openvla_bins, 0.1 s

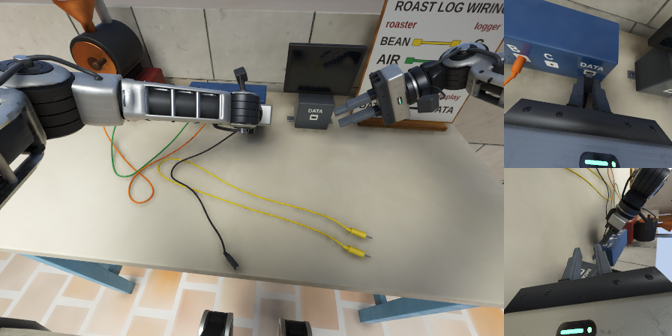R 207 -119 476, -82 30 49, -57 -57 -59, 24. L -1 -145 596, 8 -17 98, 100 7 -6, 16. Base. Head 5 50. Camera 415, 0 -64 -77

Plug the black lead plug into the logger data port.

128 128 128 128 128 128 57 128 125 130 128 128 128 0 128 128 128 128 128
